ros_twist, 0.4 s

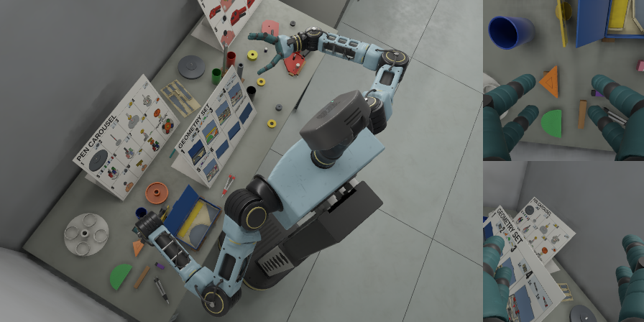R 521 -198 393, 35 93 -8, 86 -29 41, 112, tips 19 -66 131, 19 66 131, -19 66 131, -19 -66 131. L 260 473 147, 9 7 -99, -92 -37 -11, 54, tips 19 35 131, 19 -35 131, -19 -35 131, -19 35 131. Base. Camera -39 460 1560, 21 -28 -93, -62 -78 9

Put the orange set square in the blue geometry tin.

right_twist: {linear: {x: 0.000, y: 0.001, z: 0.000}, angular: {x: 0.00, y: 0.00, z: 0.00}}
right_gripper: {position: 0.112}
right_thumb: {thumb_x: 0.000, thumb_y: 0.000, thumb_z: 0.000}
right_index: {index_x: 0.000, index_y: 0.000, index_z: 0.000}
right_middle: {middle_x: 0.000, middle_y: 0.000, middle_z: 0.000}
right_ring: {ring_x: 0.000, ring_y: 0.000, ring_z: 0.000}
left_twist: {linear: {x: 0.035, y: 0.122, z: -0.104}, angular: {x: -0.13, y: 0.16, z: 0.02}}
left_gripper: {position: 0.054}
left_thumb: {thumb_x: 0.000, thumb_y: 0.000, thumb_z: 0.000}
left_index: {index_x: 0.000, index_y: 0.000, index_z: 0.000}
left_middle: {middle_x: 0.000, middle_y: 0.000, middle_z: 0.000}
left_ring: {ring_x: 0.000, ring_y: 0.000, ring_z: 0.000}
cmd_vel: {linear: {x: 0.000, y: 0.000}, angular: {z: 0.000}}
